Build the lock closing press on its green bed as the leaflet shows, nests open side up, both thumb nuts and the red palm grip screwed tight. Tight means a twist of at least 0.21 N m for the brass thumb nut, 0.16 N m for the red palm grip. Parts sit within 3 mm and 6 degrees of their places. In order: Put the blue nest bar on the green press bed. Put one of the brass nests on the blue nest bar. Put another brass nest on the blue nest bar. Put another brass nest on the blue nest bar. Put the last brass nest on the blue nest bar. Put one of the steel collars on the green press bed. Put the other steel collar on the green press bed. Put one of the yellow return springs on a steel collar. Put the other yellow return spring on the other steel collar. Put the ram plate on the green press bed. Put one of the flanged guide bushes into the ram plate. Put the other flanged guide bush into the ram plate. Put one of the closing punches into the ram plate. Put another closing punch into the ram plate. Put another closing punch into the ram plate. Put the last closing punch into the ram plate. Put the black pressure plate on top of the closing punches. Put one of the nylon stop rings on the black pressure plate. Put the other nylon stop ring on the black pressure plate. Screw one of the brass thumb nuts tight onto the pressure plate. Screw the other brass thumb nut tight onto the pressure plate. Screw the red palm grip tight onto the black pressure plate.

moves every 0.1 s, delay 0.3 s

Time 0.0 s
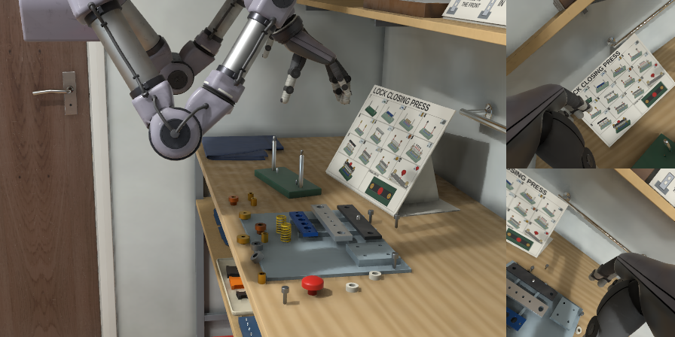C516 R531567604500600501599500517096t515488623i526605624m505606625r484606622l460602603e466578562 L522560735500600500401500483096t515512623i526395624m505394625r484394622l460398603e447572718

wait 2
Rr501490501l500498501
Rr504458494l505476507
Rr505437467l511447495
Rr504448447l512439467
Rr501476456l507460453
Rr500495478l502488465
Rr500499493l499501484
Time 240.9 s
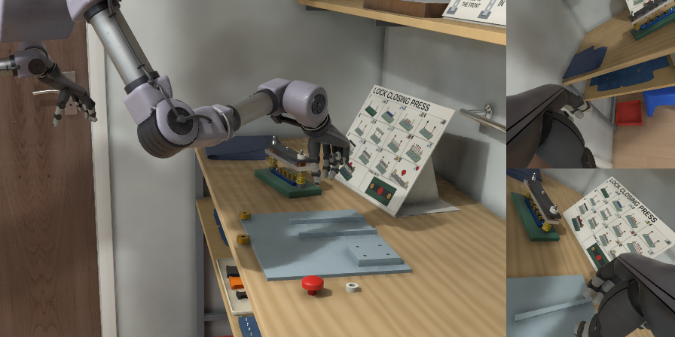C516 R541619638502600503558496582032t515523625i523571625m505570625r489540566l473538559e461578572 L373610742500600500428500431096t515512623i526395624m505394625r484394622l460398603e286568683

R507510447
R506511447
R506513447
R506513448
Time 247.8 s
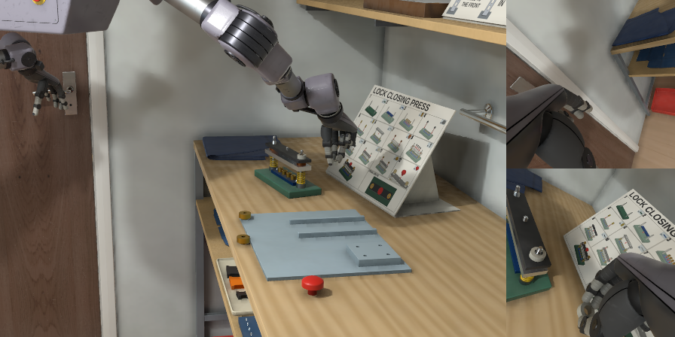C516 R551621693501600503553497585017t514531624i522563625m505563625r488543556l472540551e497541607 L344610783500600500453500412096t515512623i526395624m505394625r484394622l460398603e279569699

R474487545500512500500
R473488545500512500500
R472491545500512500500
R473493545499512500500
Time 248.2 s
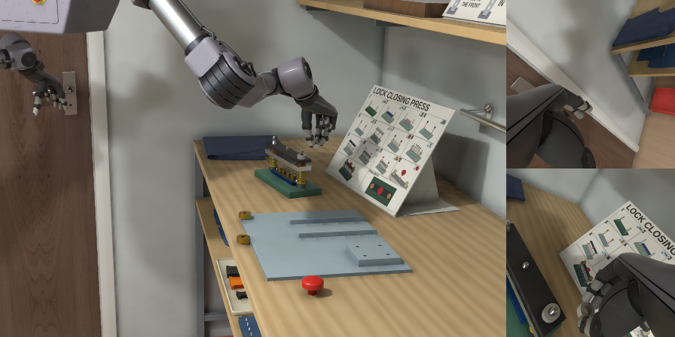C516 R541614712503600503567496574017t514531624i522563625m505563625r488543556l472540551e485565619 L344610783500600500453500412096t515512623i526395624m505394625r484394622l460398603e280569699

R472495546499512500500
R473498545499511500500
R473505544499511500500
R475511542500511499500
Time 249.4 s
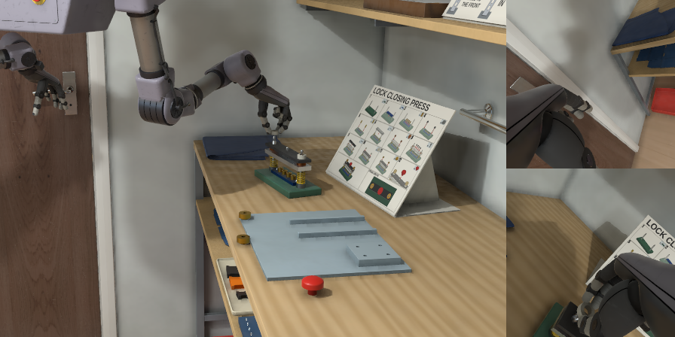C516 R515617755504600501591496542017t514531624i522563625m505563625r488543556l472540551e443586680 L344610783500600500453500412096t515512623i526395624m505394625r484394622l460398603e279569700

R501500499
R501500498
hold
Rt502510498
hold
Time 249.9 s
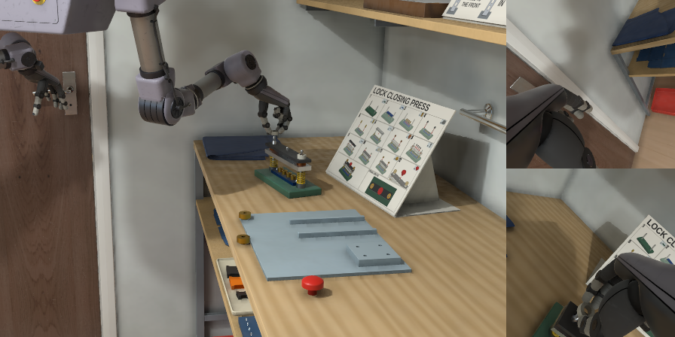C516 R516617754504600501590496542017t514531624i522563625m505563625r488543556l472540551e444587680 L344610783500600500453500412096t515512623i526395624m505394625r484394622l460398603e279568700

hold
R499501501
R499503502499500500500
R499506502
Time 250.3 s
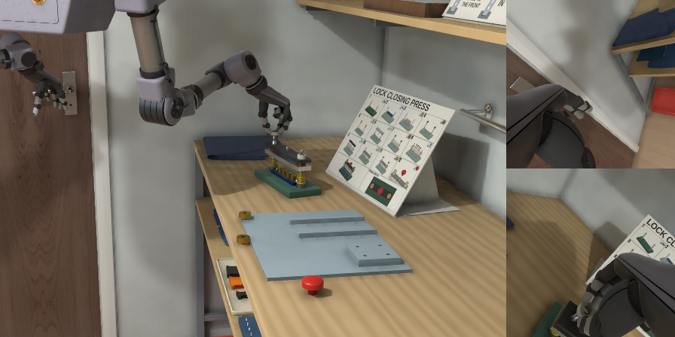C516 R516617754504600501590496542017t515531624i522563625m505562625r488543556l472540551e444587679 L344610783500600500453500412096t515512623i526395624m505394625r484394622l460398603e279568700

R499508500
R499512499
R500513499
R500509500
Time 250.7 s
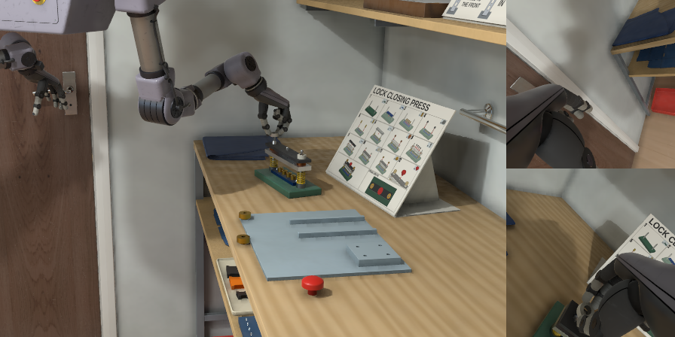C516 R515618755504600501590496543017t515531624i522563625m505562625r488543556l472540551e443586680 L344610783500600500453500412096t515512623i526395624m505394625r484394622l460398603e279568700

hold
R500503501
R500504501t500508498i500496499m500496499
R500503500t500503500i500499500m500499500
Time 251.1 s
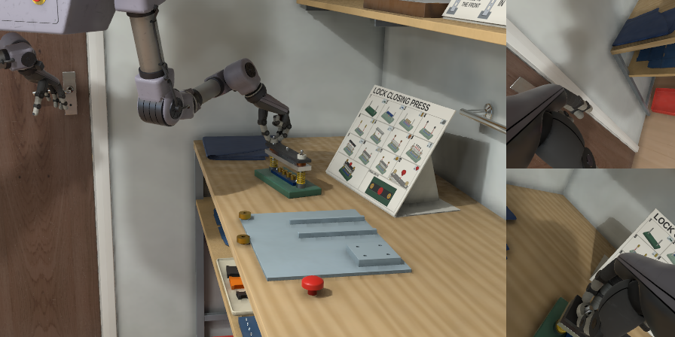C516 R515623754504600500590496543017t515531624i522563625m505562625r488543556l472540551e443587679 L344610783500600500453500412096t515512623i526395624m505394625r484394622l460398603e279568700

Rt500499500i500501500m500501500
hold
Rt500499500i500501500m500501500
Rt500499500i500501500m500501500
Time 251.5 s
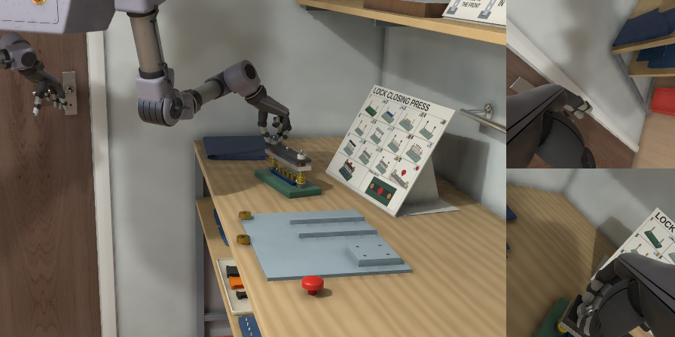C516 R515624755504600501590496543019t515530625i522564625m505563625r488543556l472540551e443587679 L344610783500600500453500412096t515512623i526395624m505394625r484394622l460398603e279568700

Rt500497500i500503500m500503500
Rt500496500i500505500m500506500r500499503l500499502
Rm500504500r500499505l500499504
Rr500499505l500499504
Rr500499505l500499505
Rr500499505l500499504
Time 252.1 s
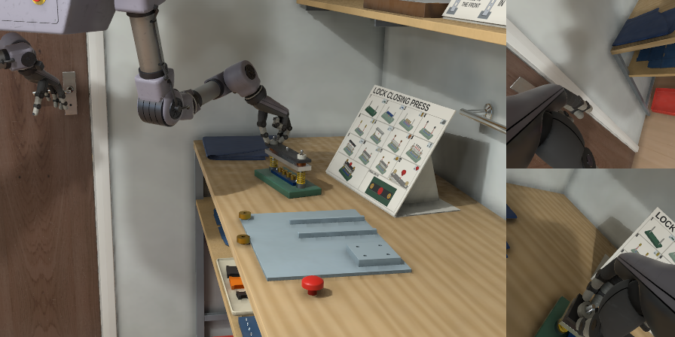C516 R515624755504600501590496543025t515527624i522567625m505567625r488542557l472540552e443587679 L344610783500600500453500412096t515512623i526395624m505394625r484394622l460398603e279568700

Rr500499504
Rl500499502
hold
hold
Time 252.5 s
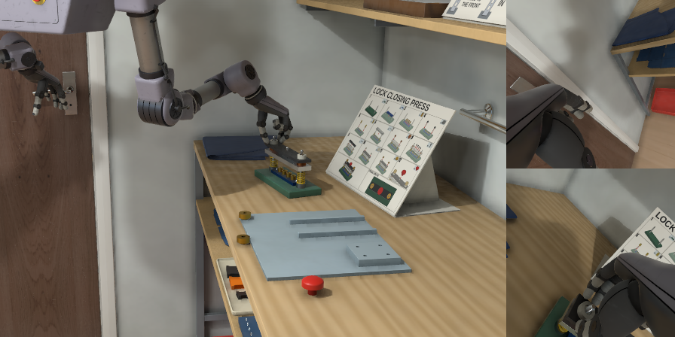C516 R515624755504600501590496543029t515525624i522569625m505569625r489541563l473538557e443587679 L344610783500600500453500412096t515512623i526395624m505394625r484394622l460398603e279568700

R500488496t500496500i500503500m500503500
R498477488t500495500i500504500m500504500
R495477471m500504500
R492485455
R491493445
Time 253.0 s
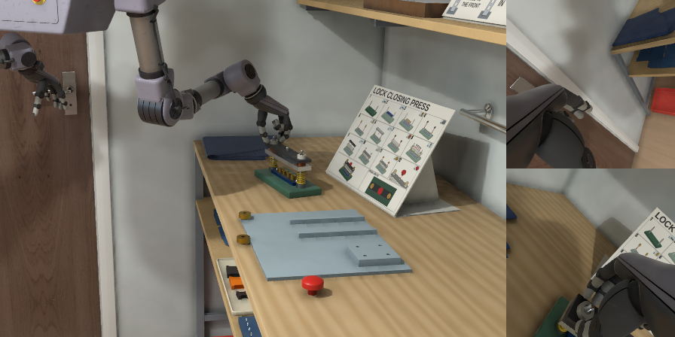C516 R515622754504600501590496542030t515524624i523570625m505569625r489540566l473537559e443587678 L344610783500600500453500412096t515512623i526395624m505394625r484394622l460398603e279568700

R491500444499500501500
R490505444
R490508444
R490510445500500501500
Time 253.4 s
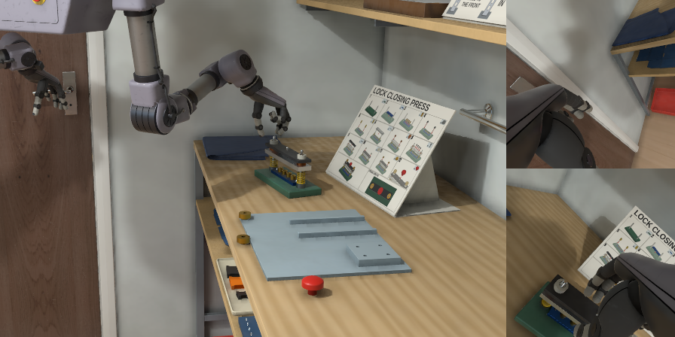C516 R512615737504600501590496542038t514520624i523573625m505573625r489540566l473537559e440590664 L344610783500600500453500412096t515512623i526395624m505394625r484394622l460398603e279568700

R491511446500500502500
R491512445
R491513446
R491515447
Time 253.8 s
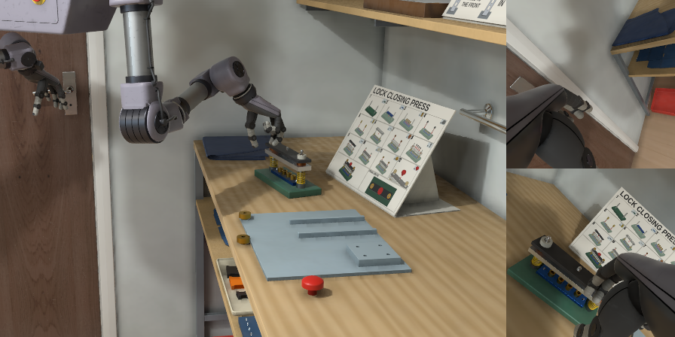C516 R507618714503600501590497543038t514520624i523573625m505573625r489540566l473537559e439589636 L344610783500600500453500412096t515512623i526395624m505394625r484394622l460398603e279568700

R491517447499500501500
R491518447
R491520447500500501500
R491522449
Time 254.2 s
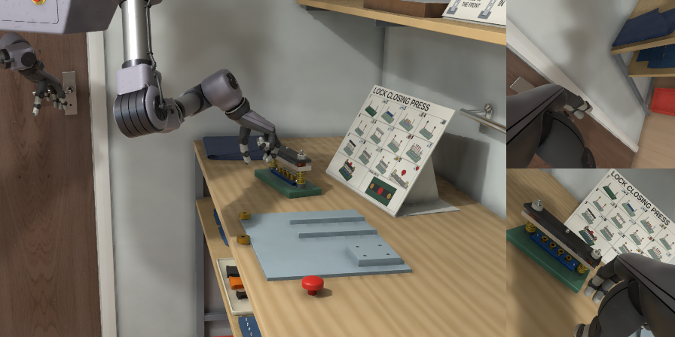C516 R503623690502600500590498543038t514520624i523573625m505573625r489540566l473537559e443575606 L344610783500600500453500412096t515512623i526395624m505394625r484394622l460398603e279568700

R492523452
R493524462500500501500
R495522473
R497514486
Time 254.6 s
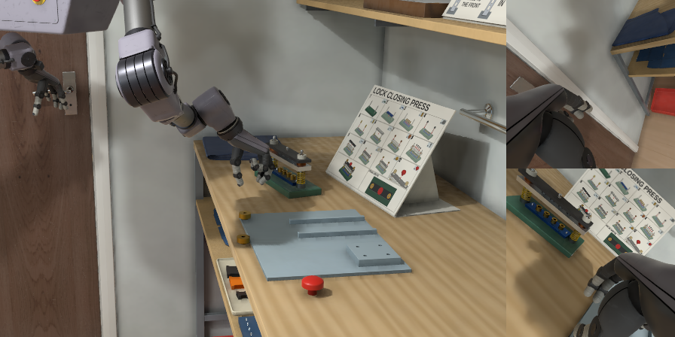C516 R499632668501600500590499543038t514520624i523573625m505573625r489540566l473537559e448555586 L344610783500600500453500412096t515512623i526395624m505394625r484394622l460398603e279568700

hold
hold
hold
hold
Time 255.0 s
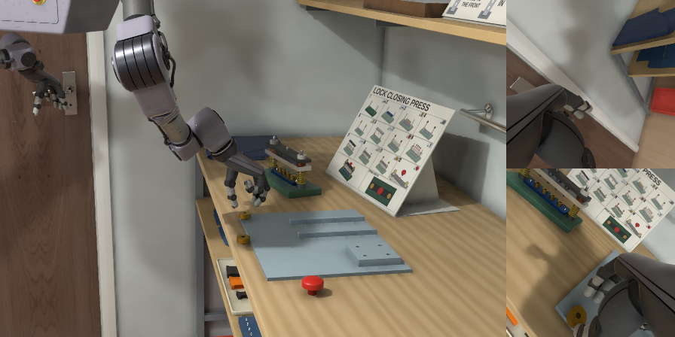C516 R496640656500600500590500543038t514520624i523573625m505573625r489540566l473537559e447548581 L344610783500600500453500412096t515512623i526395624m505394625r484394622l460398603e279568700

hold
hold
R500500501
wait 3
R500505500500501500500
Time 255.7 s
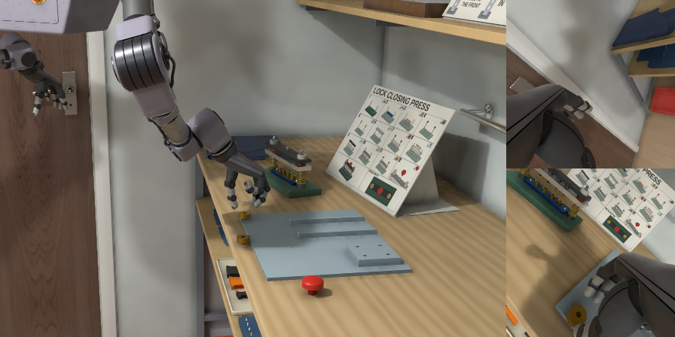C516 R496640656500600500590500543038t514520624i523573625m505573625r489540566l473537559e447548582 L344610783500600500453500412096t515512623i526395624m505394625r484394622l460398603e279568700

R499510501
R498513501
R499513500t501503500i500498500m500498500
R500510500t501506500i500495500m500495500
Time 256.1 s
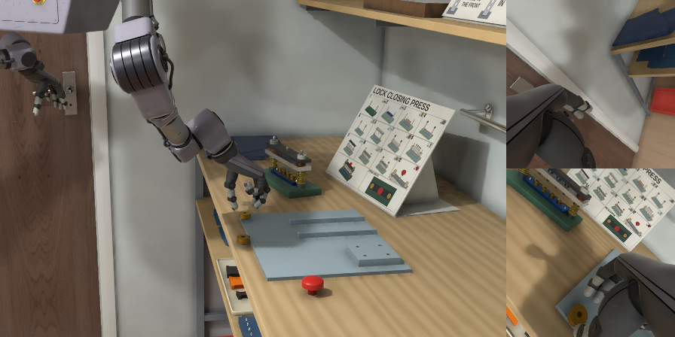C516 R496642656500600500591500542038t514520624i523573625m505573625r489540566l473537559e446549582 L344610783500600500453500412096t515512623i526395624m505394625r484394622l460398603e279568700

R500506500m500495500
R500503500t500505500i500495500m500495500
Rt500504500i500495500m500495500
Rt500504500i500495500m500495500
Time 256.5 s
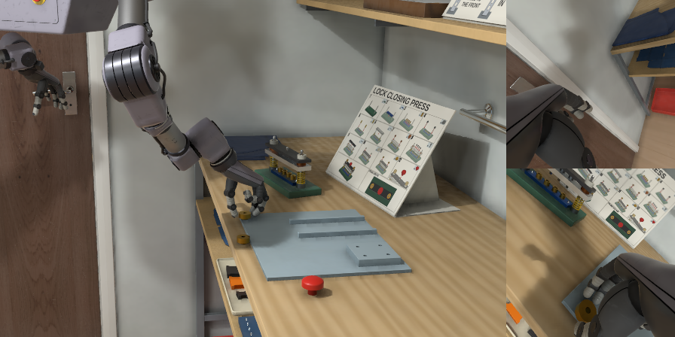C516 R496647656500600500591500542031t515524624i523570625m505570625r489540566l473537559e442554585 L344610783500600500453500412096t515512623i526395624m505394625r484394622l460398603e279568700

Rt500501500i500499500m500499500
Rt500507498i500497499m500497498l500500499
Rt501514496i500494498m500495497r500500497l500500498
Rt501518495i499491498m500492497l500500497
Rr500500497
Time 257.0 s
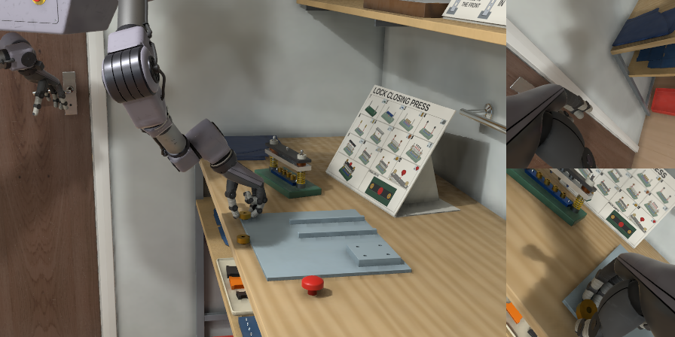C516 R496647656500600500591500542025t515526625i522567626m505566626r489540566l473537559e442555585 L344610783500600500453500412096t515512623i526395624m505394625r484394622l460398603e279568700

R500499501500499500500i499491497m500491497r500500497l500500498
R501490507500495500500l500500498
R503481514500491500500r500500497l500500498
R505478521500486500500
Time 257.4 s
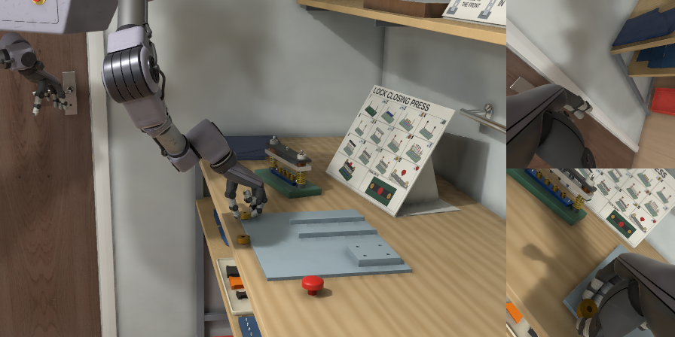C516 R496647656500600500591500542022t515528624i522566626m505566625r489540563l473537557e442555585 L344610783500600500453500412096t515512623i526395624m505394625r484394622l460398603e279568700

R505479526500482500500t502517495i499492498m500492497r500501497l500501498
R505482528500481500500
R506483529500480500500
R506485528500480500500r500501498l500501498
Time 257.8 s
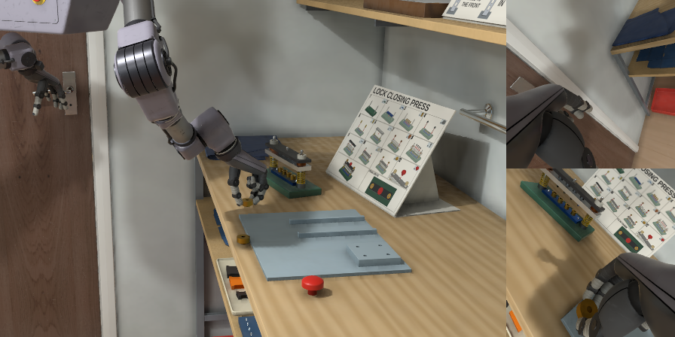C516 R497640663500600500583500556022t515528624i522565625m505565625r489540559l473537554e448552584 L344610783500600500453500412096t515512623i526395624m505394625r484394622l460398603e279568700

R506486528500481501500
R505487528500481501500
R505487529500480500500
R505489528500481500500i499491498r500501500l500501499
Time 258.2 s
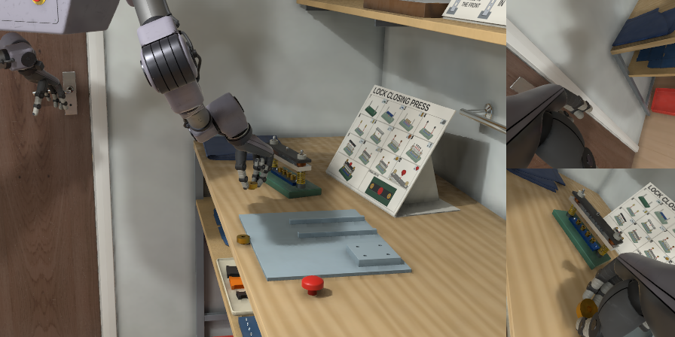C516 R500633675500600500563500578022t515528624i522566625m505565625r488542557l473539552e460549585 L344610783500600500453500412096t515512623i526395624m505394625r484394622l460398603e279568700

R505489528500481500500
R506489529501480500500
R506489529500480500500
R506490529500480501500
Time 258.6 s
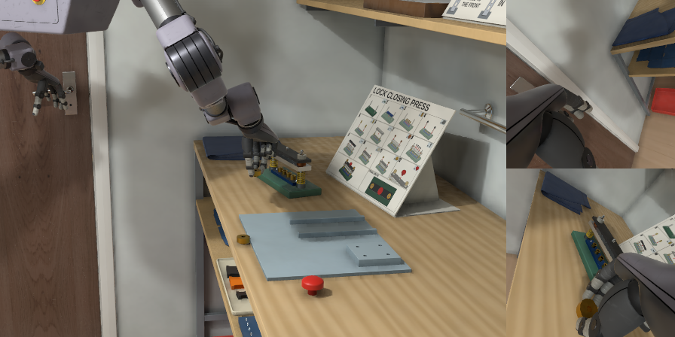C516 R502628687500600500539500592022t515528624i522566625m505565625r488543556l472539551e471549591 L344610783500600500453500412096t515512623i526395624m505394625r484394622l460398603e279569700

R505490529500481501500
R506490528500481500500
R505491528500480500500
R505491528500480500500
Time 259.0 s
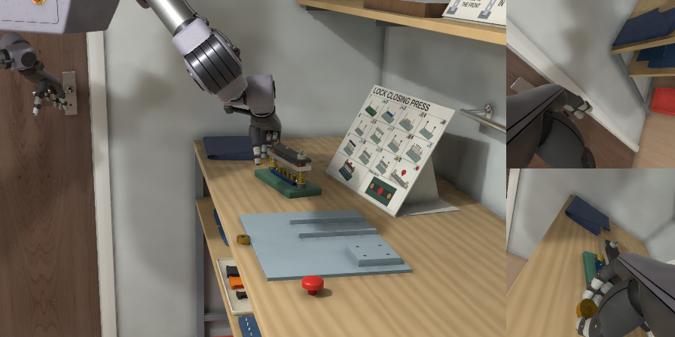C516 R504623699500600500510500599022t515528624i522566625m505565625r488543556l472540551e481551599 L344610783500600500453500412096t515512623i526395624m505394625r484394622l460398603e279569699

R505491528500481501500
R505492528500481501500
R505492529500480500500
R505492529500480500500
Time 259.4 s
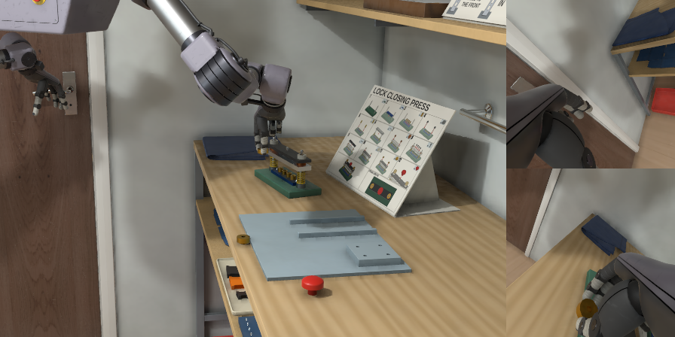C516 R507620711500600500481500598022t515528624i522566625m505565625r488543556l472540551e485559611 L344610783500600500453500412096t515512623i526395624m505394625r484394622l460398603e279569699

R506493528500481500500
R506494528500481500500
R505494529500481500500
R505494528500481500500
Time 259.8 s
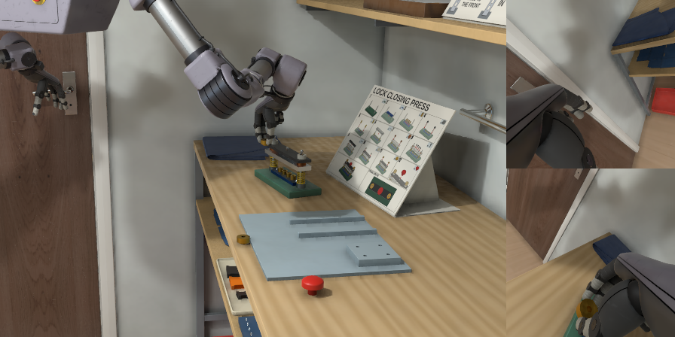C516 R509616723500600500454500589022t515528624i522566625m505565625r488543556l472540551e485570629 L344610783500600500453500412096t515512623i526395624m505394625r484394622l460398603e280569699

R505495528500481500500
R505496528500481500500
R505497529500480500500
R506498529500480499500
